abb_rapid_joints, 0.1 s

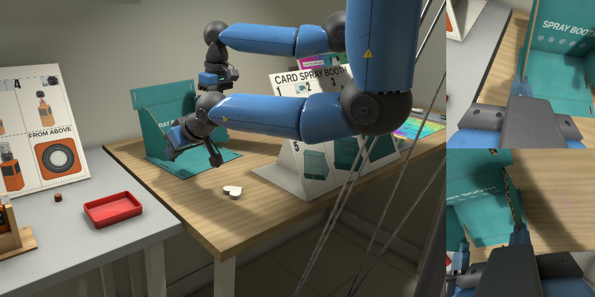R joints -30 32 61 -1 -92 29, 552 58 110, 3 0 -100, 2 -100 0, 2. L joints 9 -15 98 9 -38 -12, 491 256 53, 72 1 -70, 2 -100 0, 3. Torso joints 777. Base. Camera -185 698 410, 68 -62 -39, -67 -74 2
T_ROB_R: MoveAbsJ [-30.4,31.9,60.8,-0.8,-91.5,29.2], vmax, fine, tool0;
T_ROB_R: g_MoveTo 1.9;
T_ROB_L: MoveAbsJ [8.6,-14.5,97.9,9.1,-38.2,-12.4], vmax, fine, tool0;
T_ROB_L: g_MoveTo 2.6;
Set_torso [777.3];
Set_base [0.0,0.0,0.0];

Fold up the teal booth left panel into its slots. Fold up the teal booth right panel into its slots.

T_ROB_R: MoveAbsJ [-29.8,33.2,58.4,0.0,-91.6,29.2], vmax, fine, tool0;
T_ROB_R: g_MoveTo 0.2;
T_ROB_L: MoveAbsJ [8.5,-13.6,96.8,8.6,-40.1,-12.3], vmax, fine, tool0;
T_ROB_L: g_MoveTo 0.0;
Set_base [0.2,0.1,0.0];
